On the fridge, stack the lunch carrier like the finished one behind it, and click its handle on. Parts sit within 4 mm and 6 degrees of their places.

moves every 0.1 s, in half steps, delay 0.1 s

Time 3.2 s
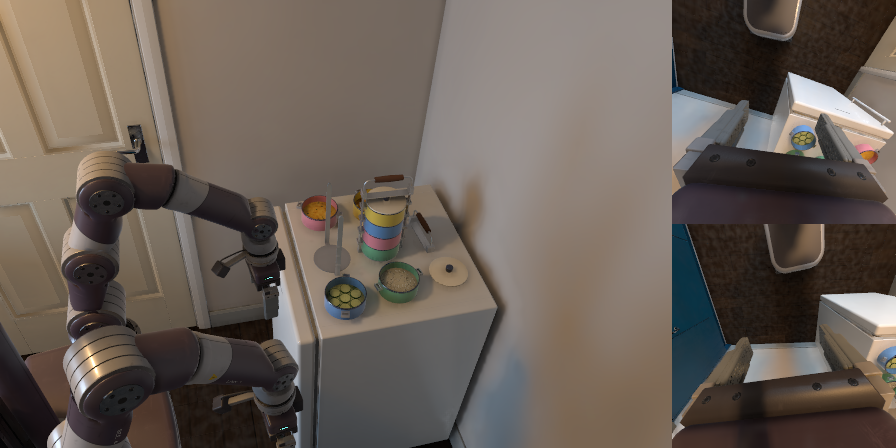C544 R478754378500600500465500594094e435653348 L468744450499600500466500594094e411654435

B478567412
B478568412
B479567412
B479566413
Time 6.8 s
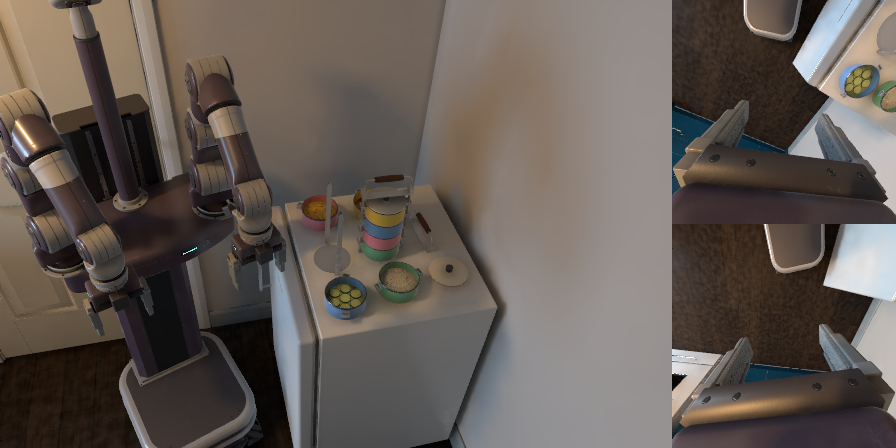C544 R397754439500600500584500554094e359653479 L464745465499600500584500554094e439654519

L538522521500494500460
L561536530498484500460
L580544540496472498477
L593548548497460496500
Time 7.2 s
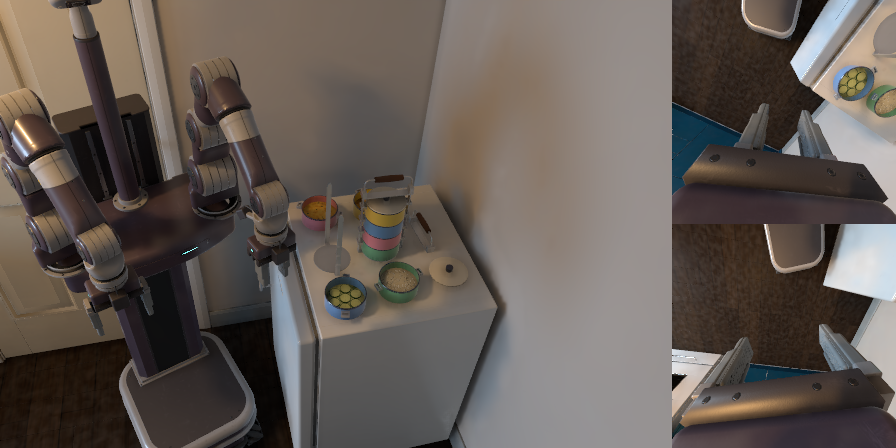C544 R397754439500600500584500554094e359653479 L472749468499600500581501558043e442655518

L599550551499452496500
L600552551499450494500
L602550551499450494500
L604550553499448494500
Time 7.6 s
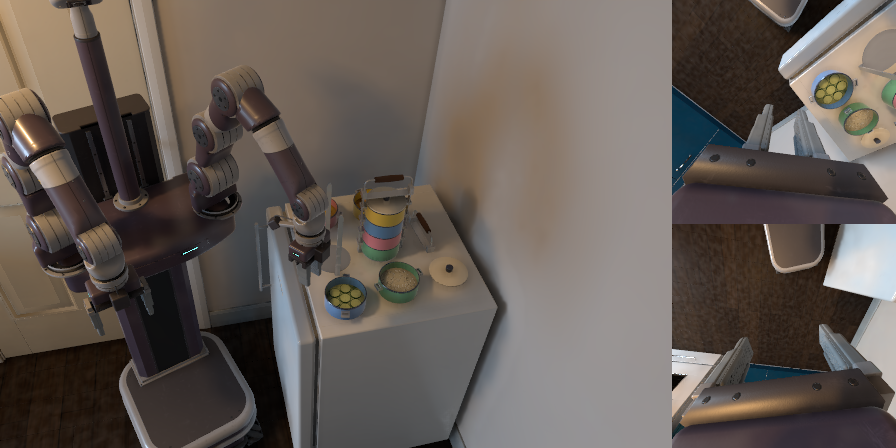C544 R397754439500600500584500554094e358653479 L495761479502600498555501584032e453658516

L604550553499448494500
L602550553499450492500
L602550555499450492500
L602552555501450492500
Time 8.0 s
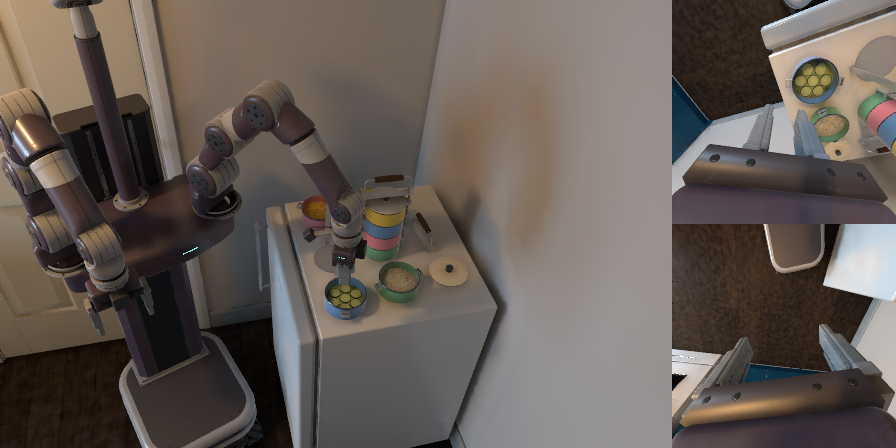C544 R397754439500600500584500554094e358653479 L518773490506600498520501598032e469666516

L602552553501450492500
L600556553501448490500
L598558553503448490500
L596560552503452492500
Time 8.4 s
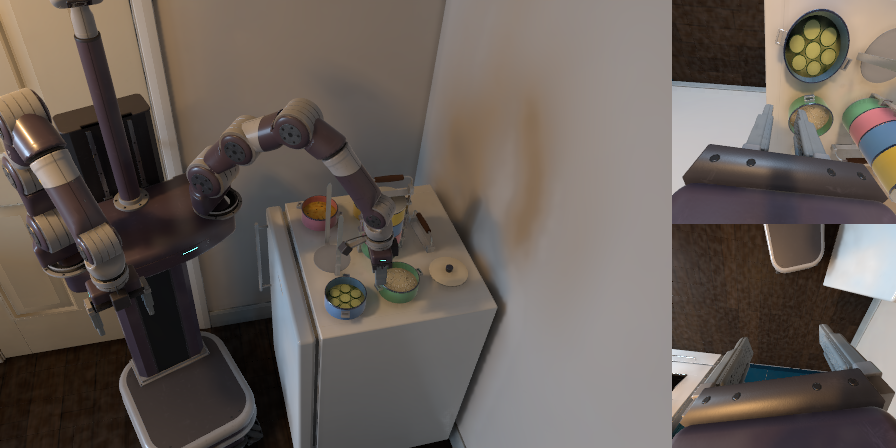C544 R397754439500600500584500554094e358653479 L539785501510600502483500598032e484678517

L591560548503458492500
L578558540501470492500
L559554531501484494500
L534544520
